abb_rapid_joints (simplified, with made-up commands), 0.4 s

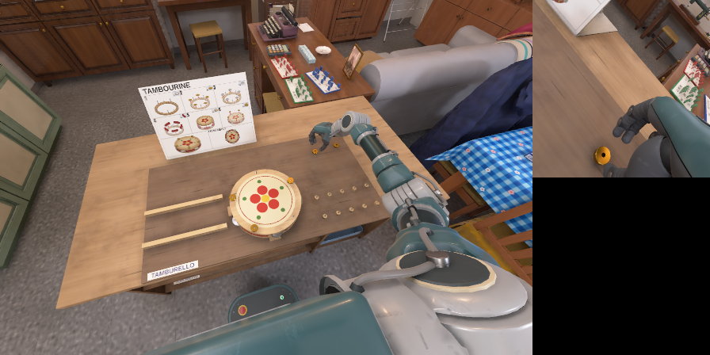R joints 32 43 -24 59 67 -51 -32, 623 -393 68, 0 0 -100, 95 32 0, 33, tips 16 23 124, 24 71 125, 6 71 125, -10 40 66, -21 39 59. Torso joints 815. Base. Camera 121 -24 723, 52 -14 -84, -27 -96 0
MoveAbsJ [32.4,42.8,-23.6,58.8,66.5,-51.3,-32.0], v10, fine, tool0;
g_MoveTo 33.2;
Set_thumb [15.6,22.9,124.1];
Set_index [23.7,70.9,124.9];
Set_middle [6.3,71.2,125.0];
Set_ring [-9.6,40.1,65.7];
Set_little [-21.4,38.6,59.3];
Set_torso [815.4];
Set_base [0.0,0.0,0.0];

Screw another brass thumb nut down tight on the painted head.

MoveAbsJ [32.1,42.8,-23.5,59.0,66.5,-51.0,-32.0], v10, fine, tool0;
g_MoveTo 33.6;
Set_thumb [15.9,23.0,124.4];
Set_middle [6.8,71.1,124.9];
Set_ring [-9.7,40.1,65.3];
Set_little [-21.3,38.6,59.4];
Set_base [0.0,0.1,0.0];
